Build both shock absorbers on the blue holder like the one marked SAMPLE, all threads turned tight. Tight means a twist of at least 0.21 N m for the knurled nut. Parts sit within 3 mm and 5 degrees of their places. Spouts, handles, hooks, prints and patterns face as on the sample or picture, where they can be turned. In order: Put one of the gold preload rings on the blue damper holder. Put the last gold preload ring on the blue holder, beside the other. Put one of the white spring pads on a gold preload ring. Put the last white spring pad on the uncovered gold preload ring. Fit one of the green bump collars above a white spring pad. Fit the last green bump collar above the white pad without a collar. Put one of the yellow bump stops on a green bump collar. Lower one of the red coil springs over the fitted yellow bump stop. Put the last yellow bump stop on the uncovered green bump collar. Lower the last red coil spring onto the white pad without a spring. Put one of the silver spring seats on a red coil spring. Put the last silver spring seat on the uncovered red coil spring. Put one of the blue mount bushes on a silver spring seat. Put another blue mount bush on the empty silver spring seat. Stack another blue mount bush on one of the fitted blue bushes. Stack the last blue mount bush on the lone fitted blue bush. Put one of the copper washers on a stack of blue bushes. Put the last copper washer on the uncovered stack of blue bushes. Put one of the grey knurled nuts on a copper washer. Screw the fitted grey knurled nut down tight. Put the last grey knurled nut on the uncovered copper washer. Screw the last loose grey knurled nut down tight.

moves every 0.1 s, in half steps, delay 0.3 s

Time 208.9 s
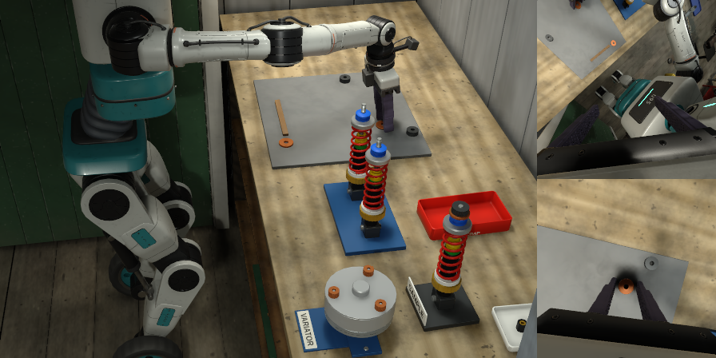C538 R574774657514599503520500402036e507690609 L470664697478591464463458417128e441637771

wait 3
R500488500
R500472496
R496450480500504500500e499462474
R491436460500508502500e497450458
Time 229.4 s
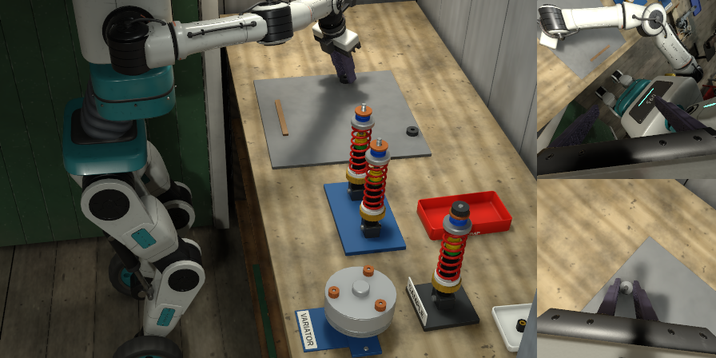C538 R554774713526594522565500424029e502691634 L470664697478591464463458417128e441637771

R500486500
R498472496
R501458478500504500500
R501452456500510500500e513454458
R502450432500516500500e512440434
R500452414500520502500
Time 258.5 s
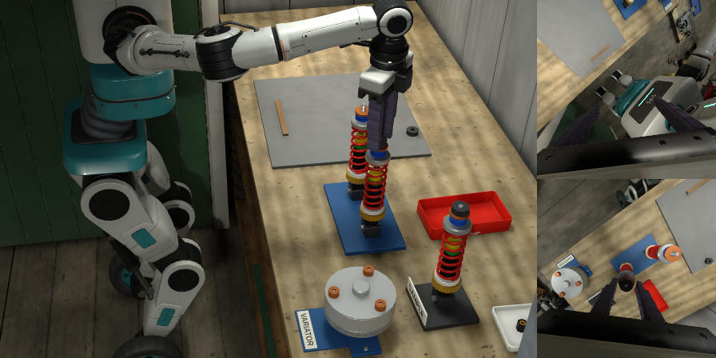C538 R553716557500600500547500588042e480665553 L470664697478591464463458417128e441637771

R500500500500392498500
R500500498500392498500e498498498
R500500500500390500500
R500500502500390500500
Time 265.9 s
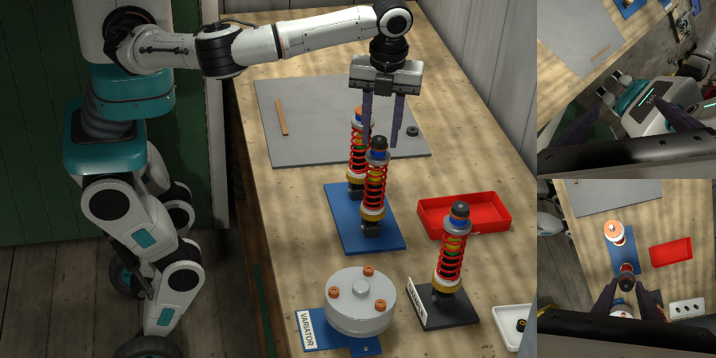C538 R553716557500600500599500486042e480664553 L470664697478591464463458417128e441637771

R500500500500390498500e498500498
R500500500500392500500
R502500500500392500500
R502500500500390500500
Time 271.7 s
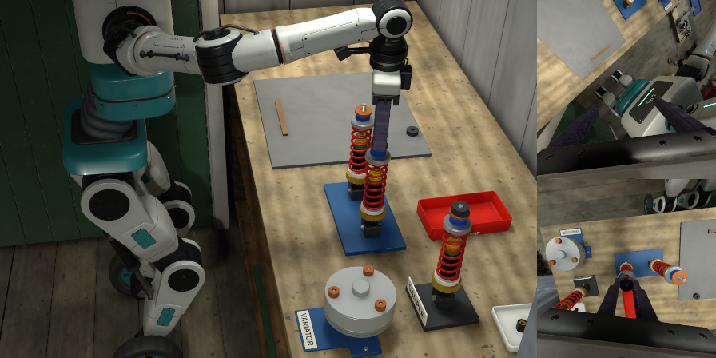C538 R553717556500600500511500599029e480666552 L470664697478591464463458417128e441637771

hold
hold
R500500500500504500517
hold
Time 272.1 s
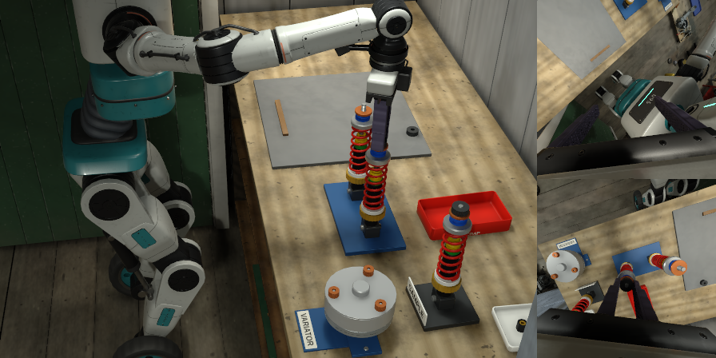C538 R553717556500600500531500595029e480666552 L470664697478591464463458417128e441637771

hold
hold
hold
hold
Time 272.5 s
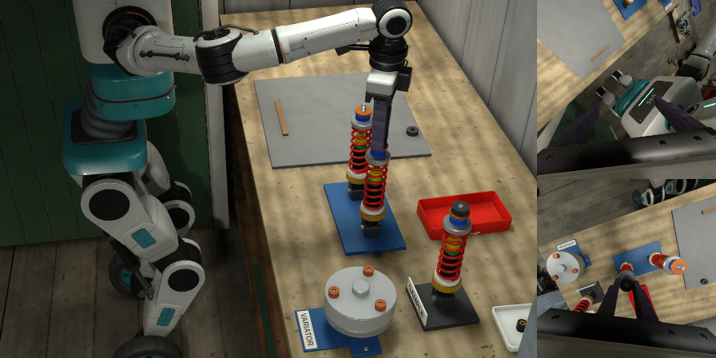C538 R553717556500600500532500595041e480666552 L470664697478591464463458417128e441637771

R500500500500476500500
R500500500500450500500
R500500500500424500500e500496502
R500500500500402500500
R500498502500392500500
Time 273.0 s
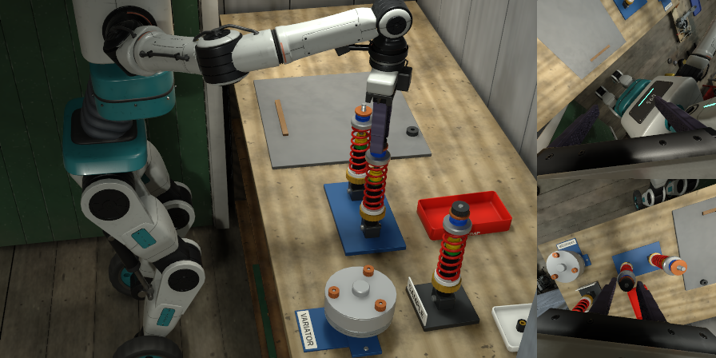C538 R553717556500600500526500597046e480666552 L470664697478591464463458417128e441637771

R500500500500390500500
R500502500500390500500
R500502500500394500500
R500500500500412500500
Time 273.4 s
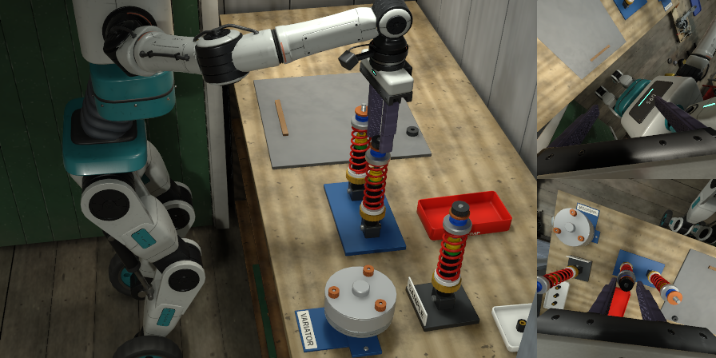C538 R553717557500600500460500592046e480666553 L470664697478591464463458417128e441637771

R500498500500436500500
R504490510500466500500
R505480522
R509466540500498500500e513474524
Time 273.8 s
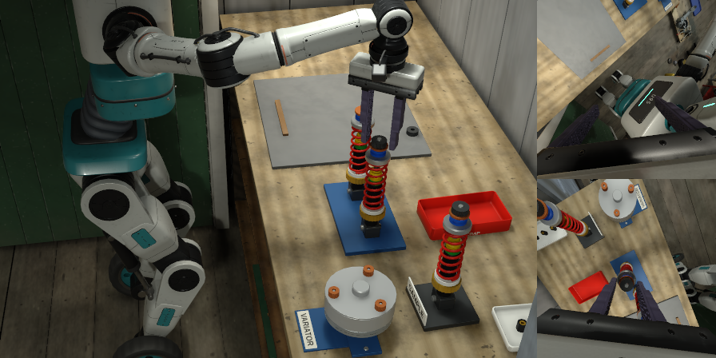C538 R553717557500600500408500539046e480668552 L470664697478591464463458417128e441637771

R515456552498498500500
R517462554498490498500
R519476552498482496500
R521490551496474496500
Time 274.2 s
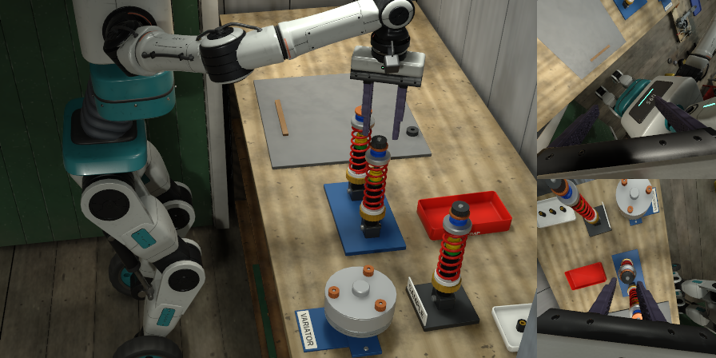C538 R554713561500600501403500524046e482665555 L470664697478591464463458417128e441637771

R523496553494466496500
R525500553494462496500
R525500553494462494500
R523500553494464494500
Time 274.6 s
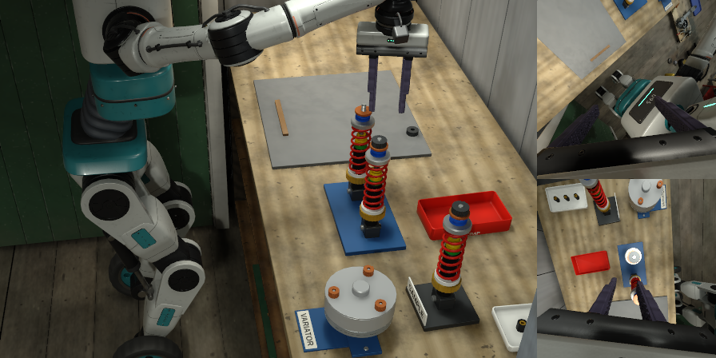C538 R558707573502600498401502512046e486661562 L470664697478591464463458417128e441637771

R523500553494464494500
R525500555494462494500
R525500555494462494500
R525500555494464496500
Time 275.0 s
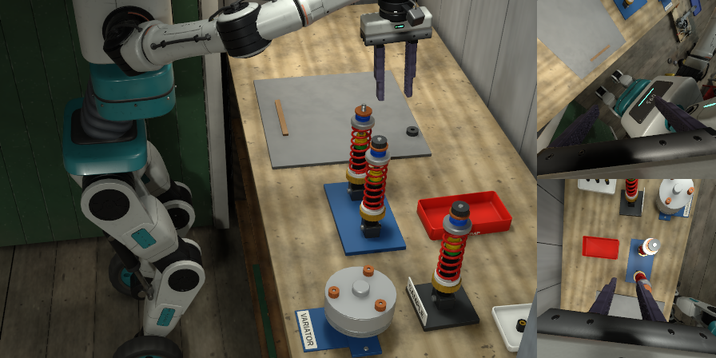C538 R564707584507600495402506484046e489660567 L470664697478591464463458417128e441637771

R525500555494462496500
R525502555494462494500
R523504553494464494500
R525514553496464494500
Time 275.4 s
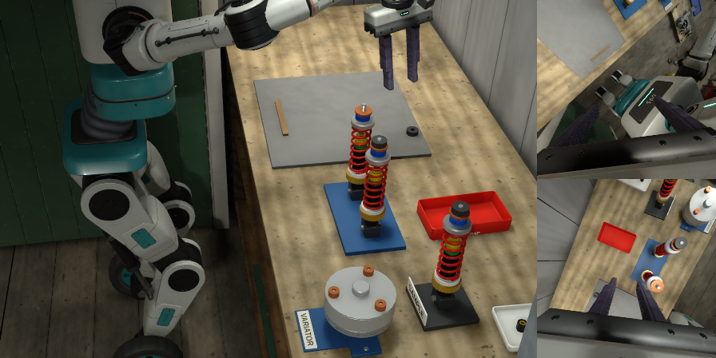C538 R569707596513599493410508456046e493660574 L470664697478591464463458417128e441637771

R525526555496462494500
R525542555494462494500
R525556555494464494500
R525568557494464494500e516522518
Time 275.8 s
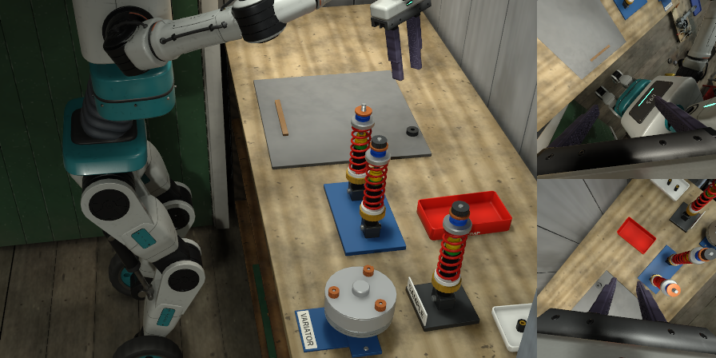C538 R574708608519598493427509433046e496660580 L470664697478591464463458417128e441637771

R525576557494462494500
R523580555494462494500
R523582555494462494500
R525580555494462494500
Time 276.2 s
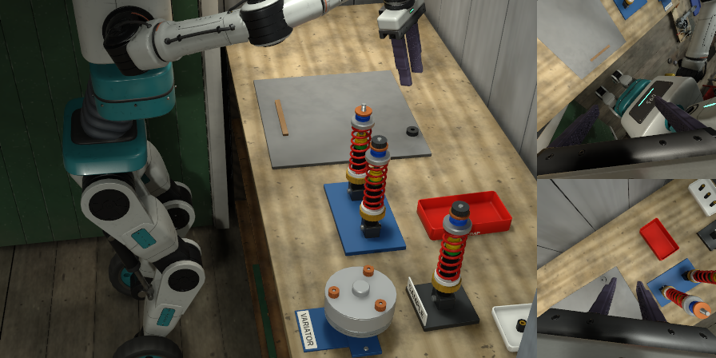C538 R579720620524597495449508415046e499665585 L470664697478591464463458417128e441637771

R525580557494464494500
R523580557496464496500
R523578555496464494500
R521570549494466494500
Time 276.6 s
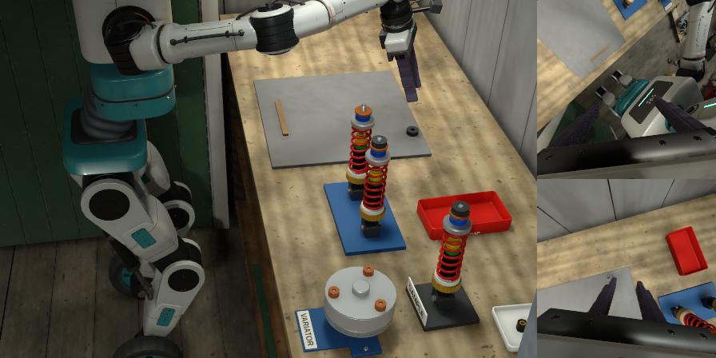C538 R585737632529596498476505403046e503673590 L470664697478591464463458417128e441637771

R517564542494472496500
R513558530498480496500
R508552518500488496500
R504538506500496498500
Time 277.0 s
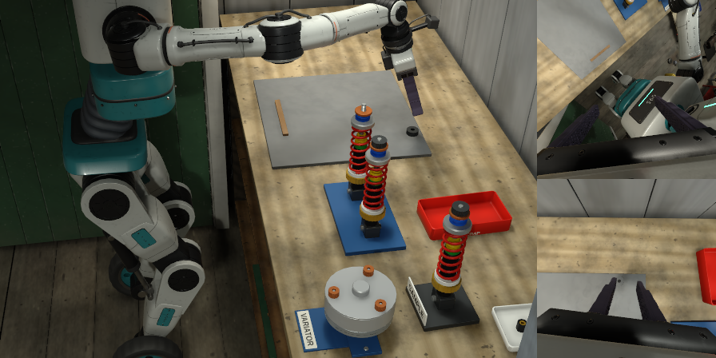C538 R589754644533594502502502400046e506683599 L470664697478591464463458417128e441637771

R502524502
R500512500
hold
hold
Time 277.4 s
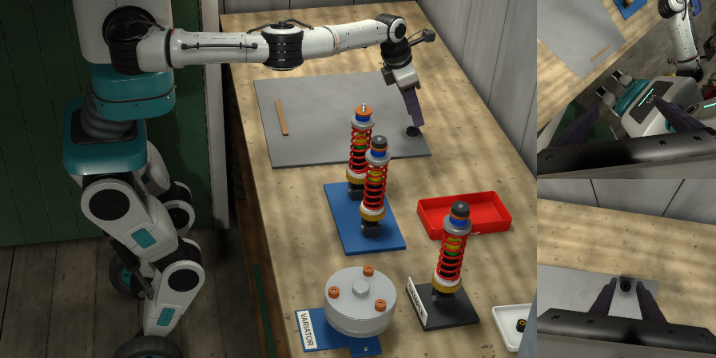C538 R591765648534594504512500401046e507689603 L470664697478591464463458417128e441637771

hold
R500508500
R500518500
R500526500
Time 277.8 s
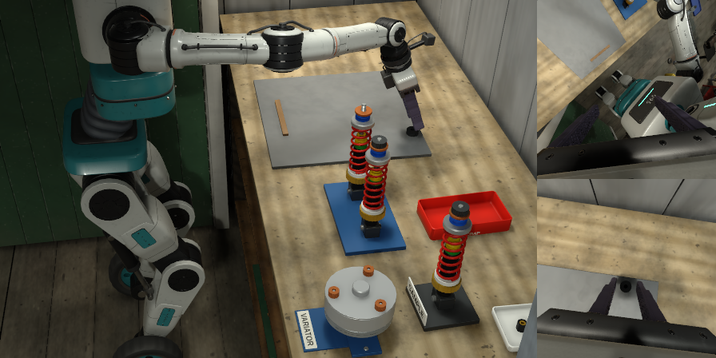C538 R591767648534594504512500401046e507690604 L470664697478591464463458417128e441637771

R500526500
R500522500
R500514500
R500508500
